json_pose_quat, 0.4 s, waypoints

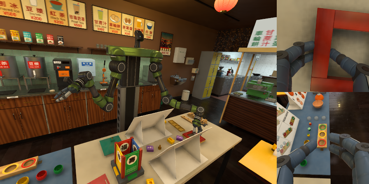R 268 -681 413, 9 -82 -56, -99 -10 0, 20, tips 0 -19 146, 12 18 146, -12 18 146. L 610 404 24, 30 1 -95, 1 -100 0, 22, tips 0 18 144, 12 -21 146, -12 -21 146. Base. Camera 1111 -590 722, -82 49 -31, 49 87 7
{"right": {"position": [0.268, -0.681, 0.413], "rotation": [0.313, 0.656, -0.592, 0.348], "gripper": 0.020, "thumb": [0.000, -0.019, 0.146], "index": [0.012, 0.018, 0.146], "middle": [-0.012, 0.018, 0.146]}, "left": {"position": [0.610, 0.404, 0.024], "rotation": [0.003, -0.988, -0.007, -0.154], "gripper": 0.022, "thumb": [0.000, 0.018, 0.144], "index": [0.012, -0.021, 0.146], "middle": [-0.012, -0.021, 0.146]}, "base": [0.000, 0.000, 0.000]}

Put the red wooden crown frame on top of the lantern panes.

{"right": {"position": [0.268, -0.681, 0.414], "gripper": 0.019}, "left": {"position": [0.610, 0.404, 0.051], "rotation": [0.002, -0.988, -0.007, -0.155], "gripper": 0.007, "thumb": [0.000, -0.010, 0.130], "index": [0.012, 0.004, 0.136], "middle": [-0.012, 0.002, 0.136]}}
